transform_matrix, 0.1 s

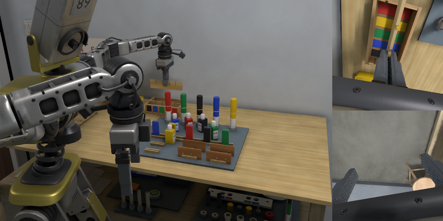R 301 -364 1127, 0 0 -100, 0 100 0, 110. L 309 690 980, 0 -2 -100, -31 -95 1, 3. Base. Camera 423 -987 1524, -7 92 -38, 100 6 -4
right matrix: -1.000 0.000 0.001 0.301 0.000 1.000 0.001 -0.364 -0.001 0.001 -1.000 1.127; gripper: 0.110
left matrix: 0.949 -0.314 0.003 0.309 -0.314 -0.949 -0.015 0.690 0.008 0.013 -1.000 0.980; gripper: 0.003
base: 0.000 0.000 0.000

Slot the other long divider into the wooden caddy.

right matrix: -1.000 0.000 0.000 0.301 0.000 1.000 0.000 -0.364 0.000 0.000 -1.000 1.127
left matrix: 0.949 -0.315 0.004 0.312 -0.315 -0.949 -0.003 0.707 0.005 0.002 -1.000 0.942; gripper: 0.000
